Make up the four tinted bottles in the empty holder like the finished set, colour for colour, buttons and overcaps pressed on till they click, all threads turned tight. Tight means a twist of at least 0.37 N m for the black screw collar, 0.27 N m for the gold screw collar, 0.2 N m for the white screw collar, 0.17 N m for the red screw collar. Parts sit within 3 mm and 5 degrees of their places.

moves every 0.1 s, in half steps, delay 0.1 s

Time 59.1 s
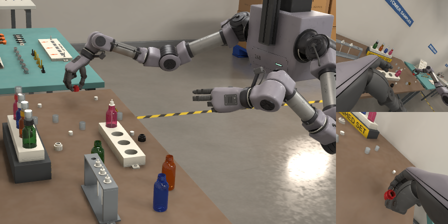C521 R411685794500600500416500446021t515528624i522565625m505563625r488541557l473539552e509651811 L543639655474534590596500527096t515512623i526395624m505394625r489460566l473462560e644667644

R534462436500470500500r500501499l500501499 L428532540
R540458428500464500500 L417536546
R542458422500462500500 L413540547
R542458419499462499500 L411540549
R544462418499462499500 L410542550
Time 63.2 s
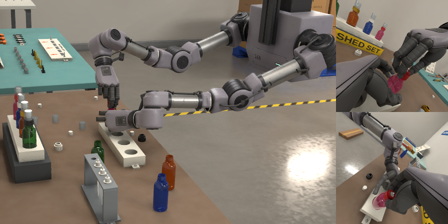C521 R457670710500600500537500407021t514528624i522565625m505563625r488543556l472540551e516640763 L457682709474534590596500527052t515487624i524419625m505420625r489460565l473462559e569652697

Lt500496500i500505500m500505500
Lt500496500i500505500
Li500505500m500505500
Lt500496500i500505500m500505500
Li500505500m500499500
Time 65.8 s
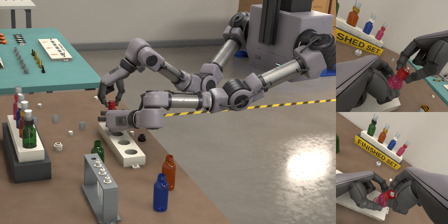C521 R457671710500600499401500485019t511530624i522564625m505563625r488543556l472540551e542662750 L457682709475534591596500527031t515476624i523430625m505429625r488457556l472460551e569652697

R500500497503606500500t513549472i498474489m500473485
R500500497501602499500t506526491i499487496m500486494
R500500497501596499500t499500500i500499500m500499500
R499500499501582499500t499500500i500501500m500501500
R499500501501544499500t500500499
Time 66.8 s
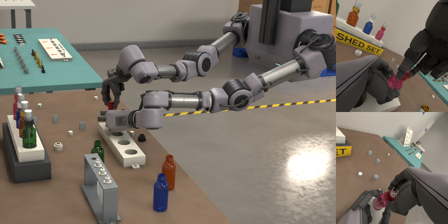C521 R456671710500600500439500580029t511524624i522569625m505568625r488543556l472540552e534637740 L457682709475534591596500527031t515476624i523430625m505429625r488457556l472460551e569652697

R501500499500454500500t503498500i500503500m500503500r500499505l501498506
R503502500500424500500i500498500r500499505
R503502503500406500500r500499505l500500503
R500500503500398500500r500499504
R499500501501392501500l500500501
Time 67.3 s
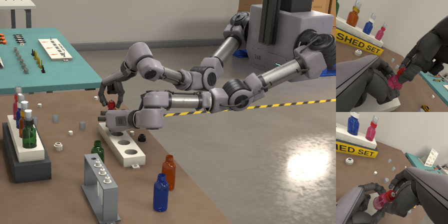C521 R457671710500600499405501532037t515521624i523573625m505573625r489541565l473538559e541653743 L457682709474534590596500527031t515476624i523430625m505429625r488457556l472460551e569652697

R500500500501390501500
R499500501500392500500
R499498501500392500500
R500498500500394500500
R500498500499392499500
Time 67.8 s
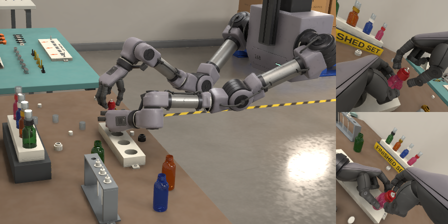C521 R457671710500600501424500435037t515521624i523573625m505573625r489540566l473538559e539663754 L457682709474534590596500527031t515476624i523430625m505429625r488457556l472460551e569652697

R500498500499392499500
R500500503499392499500i500499500m500499500
R500500503500394497500t500503501i500496500m500495500
R499498501500400497500t500504501i500495500m500495500
R500496500499428499500t500504500i500495500m500495500
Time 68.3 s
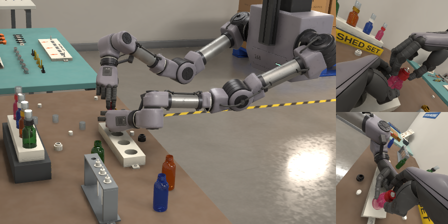C521 R457671710499600500514500401033t515522624i523570625m505570626r489540566l473538559e521651764 L457682709474534590596500527031t515476624i523430625m505429625r488457556l472460551e569652697

R501496501499468499500t500506500i500495500m500494500
Rt500506500i500495500m500495500
R501502501t500500499i500495500m500494500
R499502499500526500500t500503499i500499499m500499499
R499502499500566500500t503525492i499489496m500489495r500500498l500500499
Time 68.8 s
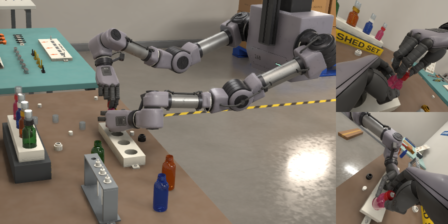C521 R457670710500600500535500406024t515525625i522564626m505563626r489540566l473538559e516640763 L457682709474534590596500527031t515476624i523430625m505429625r488457556l472460551e569652697

R501504501500594500500t506545480i498480492m500481490r500500497l500500497 Lt509450472
R503502500500602500500t508552469i498473488m500475486
R501500499500608500500r500500497l500500498
R500502497500608500500t510550470i498472487m500474485r500500497l500500498
R500502500500608500500l500500498
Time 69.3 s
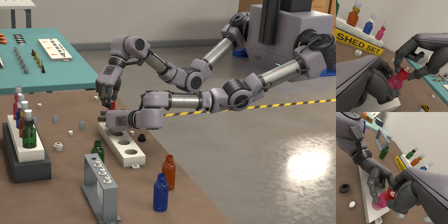C521 R457671710500600499448499415018t510530623i522564625m505563625r489540562l473538556e529660761 L457682709475534591596500527031t517476624i523429625m505430625r488457556l472460551e569652697

R500502500501610499500t514549470r500500497l500500498
R501502499503610500500
R501502499503606500500r500501497l500501498
R500502497503608500500
R500502497503608500500
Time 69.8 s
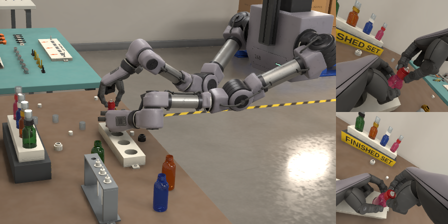C521 R456671711500600499400500501018t512530624i522564625m505563625r488541558l473538553e543661748 L457682709475534590596500527031t517476624i523429625m505430625r488457556l472460551e569652697

R500502497503604500500t507531488i499483495m500484493
R501502499501598499500t501503500i500498500m500498500r500500501l500500501 Lt506450472
R500502500501586499500t500499500i500501500m500501500
R501502501501554499500
R501502501501518499500t501501499i500501499m500500499
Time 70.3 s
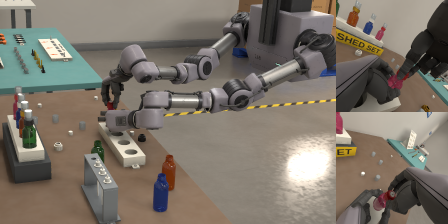C521 R456671710500600499437500578023t511527624i522566625m505564626r488541558l473539554e536641741 L457682709474534590596500527031t516476624i523429625m505430625r488457556l472460551e569652697

Rt501500500i500501500m500501500
Rt501497500i500504500m500504500
Rt503493500i501509500m500508500r500499503l500499503
Rt503493500m500508500r500499505l500499504
Rt502497500i500504500m500504500r500499506l500499504
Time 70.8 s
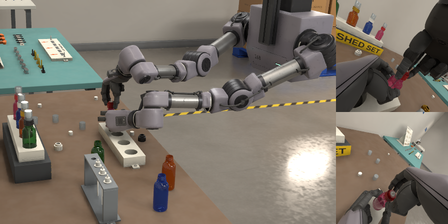C521 R456671710500600500440500580034t513522624i523573625m505571625r489541560l473538555e534637741 L457682709474534590596500527031t516476624i523429625m505430625r488457556l472460551e569652697

Ri500499500l500500503
R500500500500490500500r500500503
R500500500500458500500i500498500
R500502500500426500500
R501502501500406500500
